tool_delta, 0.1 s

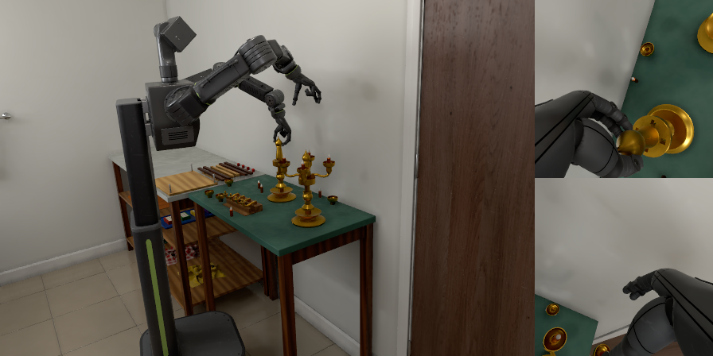R 139 212 1693, 0 100 0, 95 0 31, 81, tips 13 -11 103, 20 89 104, 5 90 105, -8 34 56, -18 33 50. L 28 418 1930, -44 89 6, -90 -44 -5, 27, tips 12 -20 105, 20 -60 105, 5 -59 105, -8 -35 48, -18 -35 43. Base. Camera 695, -2 29 96, 100 6 0

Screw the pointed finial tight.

R500500500500500500500t500500500i500500500m500500500r500500500l500500500 L501501501505469564485t501484496i499507499m500507498r499499499l500499500 B500500500
